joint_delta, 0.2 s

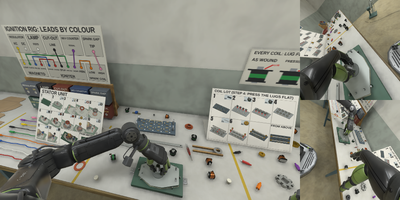R joints 64 80 -51 123 109 -69 -27, 362 -250 1015, 1 0 -100, 38 93 1, 96, tips 15 -12 123, 21 106 124, 4 106 125, -13 107 122, -28 104 102. L joints 35 53 -44 110 81 -64 -33, 420 170 845, 3 -2 -100, -31 95 -3, 16, tips 15 -33 124, 24 -64 125, 6 -65 125, -10 -43 56, -22 -42 51. Torso joints 405. Base. Head 27 30. Camera 102 41 1398, 76 40 -51, 46 -89 0

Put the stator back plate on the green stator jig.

R500499500499500500500500t500500500i500500500m500500500r500500500l500500500 L499498499499498501500487t500498499i500501499m500501499r500500500l500500500 B500500500
